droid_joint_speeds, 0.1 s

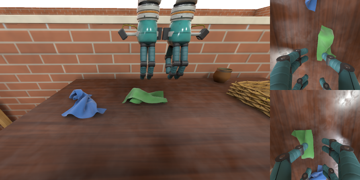R joints 95 48 -78 86 95 -86 -123, 515 -129 161, 0 0 -100, -100 -1 0, 37, tips 0 -27 146, 12 26 147, -12 26 147. L joints 99 23 -75 67 -88 88 66, 513 -35 161, 1 0 -100, 100 2 1, 36, tips 0 27 146, 12 -26 147, -12 -26 147. Torso joints 479. Base. Head 0 29. Camera 200 0 260, 88 0 -48, 0 -100 0

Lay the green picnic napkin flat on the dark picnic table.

[-0.01, -0.01, 0.00, -0.05, 0.00, 0.00, -0.04, 0.71, 0.000, 0.000, 0.000, 0.000, 0.000, 0.000, 0.000, 0.000, 0.000, 0.00, -0.03, 0.00, -0.08, 0.00, 0.00, -0.04, 0.72, 0.000, 0.000, 0.000, 0.000, 0.000, 0.000, 0.000, 0.000, 0.000, 0.000, 0.002, 0.041, 0.00, 0.00, 0.00]
